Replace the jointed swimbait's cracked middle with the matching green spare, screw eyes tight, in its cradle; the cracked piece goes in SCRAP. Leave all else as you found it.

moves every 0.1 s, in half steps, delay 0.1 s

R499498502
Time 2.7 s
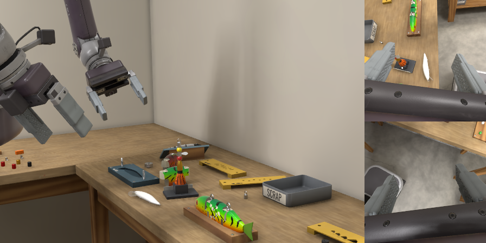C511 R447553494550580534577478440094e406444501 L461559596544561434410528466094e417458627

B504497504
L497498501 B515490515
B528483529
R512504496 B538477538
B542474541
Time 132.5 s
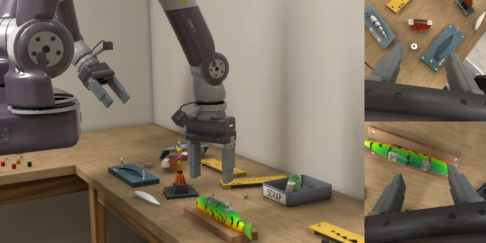C511 R510590548500600500418500557070e475474533 L450566669561571463448500414071e408464659

hold
R499508497502500501480
R499518497502500501460
R501526498500500500460
R500530500500500500485
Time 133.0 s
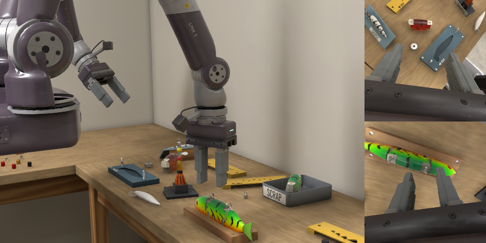C511 R511593548500600500418500557028e476476533 L450566669561571463448500414071e408464659

R498526499
R497520497
R499512497
R499506497
hold
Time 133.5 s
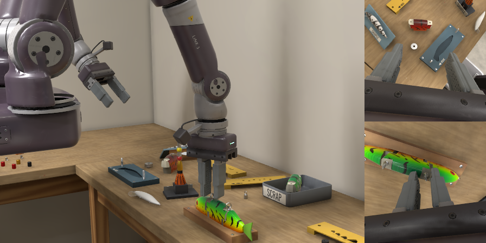C511 R511599548500600500418500557021e480481535 L450566669561571464448500414071e408464659

hold
R499498497500500500478
hold
hold
hold
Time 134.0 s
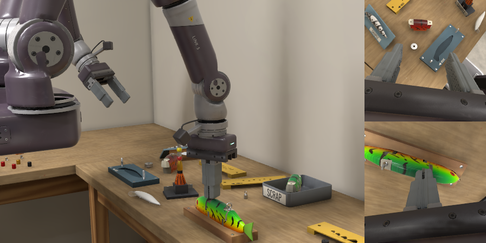C511 R511599548500600500418500557002e480481535 L450566669561571463448500414071e408464659

hold
hold
R498500499501544498500
R498500499501586498500
R501500498500600500500
R501500498500602500500
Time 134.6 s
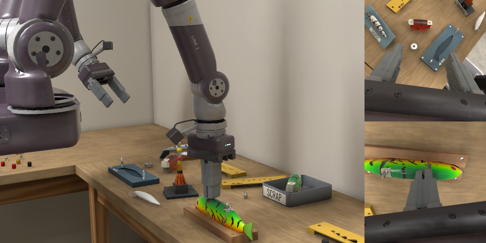C511 R510599548501600500441500581002e479481535 L450566669561571463448500414071e408464659

R499500497500602500500
R499500497500602500500
R499500497501602498500
R499500497501602498500
R500500496500602500500
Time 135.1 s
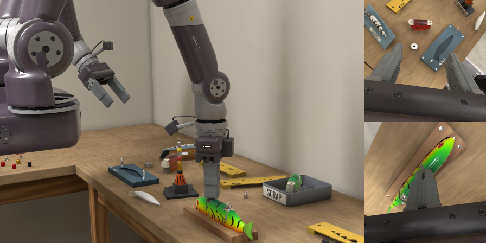C511 R510599548500600500542500591002e480480535 L450566669561571463448500414071e408464659

R500500496500602500500
R499500497500600500500
R499500497500600500500e494504498 Le500498500
R499500497500602500500
R499500497501602498500
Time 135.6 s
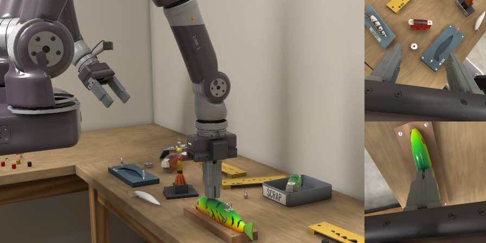C511 R511599548500600500597500526002e480481535 L451566669561571464448500414071e408464659

R499500497501602498500
R499500497500602500500
R499500497500602500500
R499500497500596500500
R497500497500560500500
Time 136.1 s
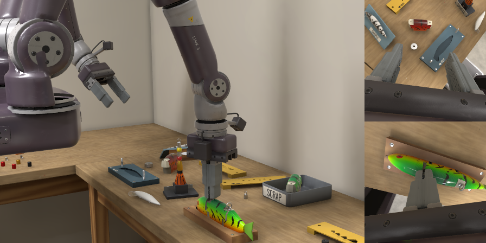C511 R511599548500600500576500434002e480481535 L451566669561571463448500414071e408464659

hold
hold
hold
R496500499499500502520
hold
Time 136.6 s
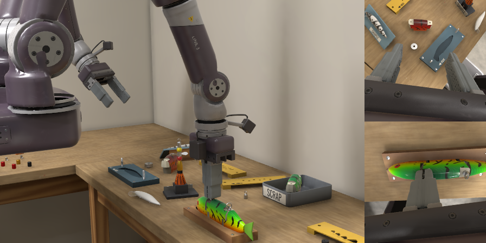C511 R511599548501600500556500417002e480480535 L451566669561571463448500414071e408464659

hold
R501498498
R501498498500474500500
R501498498500430500500
R499498497500402500500
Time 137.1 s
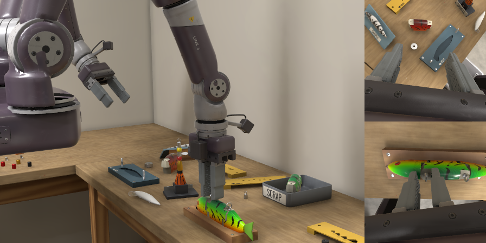C511 R511599548500600500568500427022e480481535 L450566669561571463448500414071e408464659

R499498497503394499500
R499498497502390501500
R499500497500392500500
R498500499500390500500e494504500 Le502500501
R498498499500390500500
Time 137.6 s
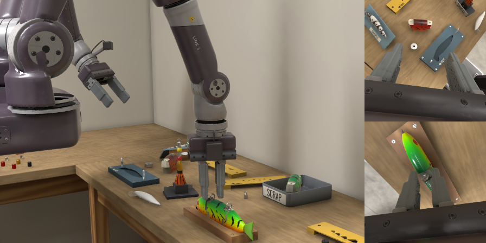C511 R510599548500600500598500520022e480480535 L450566669561571463448500414071e408464659

R499498497500390500500
R501498498500392500500
R499498497500392500500
R499500497502392501500
R499500497502390501500
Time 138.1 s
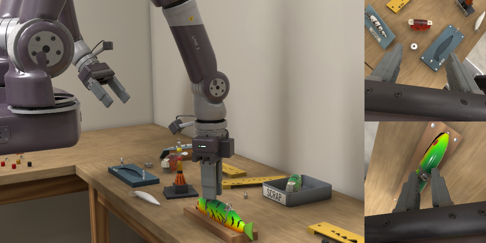C511 R511599548500600500532500595022e480481535 L451566669561571463448500414071e408464659

R499498497500390500500
R499498497500392500500
R499498497500390500500
R499498497500390500500
R498498499500392500500e494504500 Le502500501
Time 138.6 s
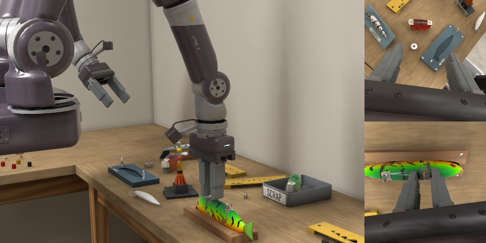C511 R511599548500600500426500567022e480480535 L450566669561571463448500414071e408464659

R498500499500392500500
R499500497501390498500
R501498498501390498500
R499498497500392500500
R499498497500390500500
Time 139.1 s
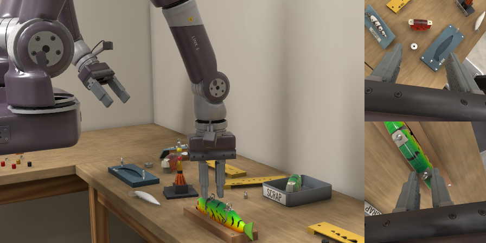C511 R511599548500600500402500479022e479481535 L450566669561571464448500414071e408464659

R499498497500392500500
R499500497500390500500
R497500497500390500500
R497498497500392500500
R498498499500392500500
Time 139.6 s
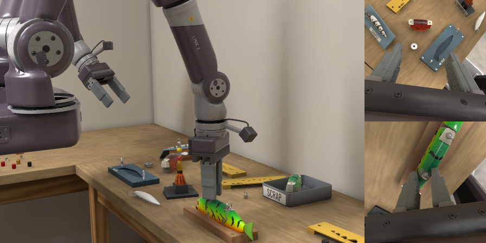C511 R510599548500600500469500405022e480481535 L451566669561571463448500414071e408464659

R500498500500416500500
R501498498502460501500
hold
R499500497
R499500497501502498478
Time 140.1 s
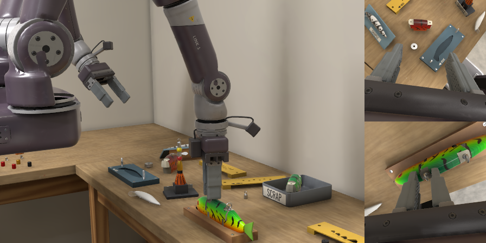C511 R511599548500600500517500401022e480480535 L451566669561571463448500414071e408464659

hold
R499498497500500500500
hold
R498498499500524500500e494504498
R498498499500570500500
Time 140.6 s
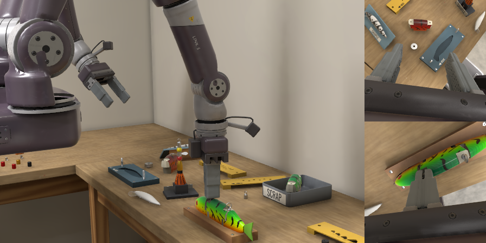C511 R511599548500600500514500401002e480480535 L451566669561571463448500414071e408464659

R499498497500600500500
R499498497500606500500
R499500497500608500500
R499500497500608500500
R499498497500610500500
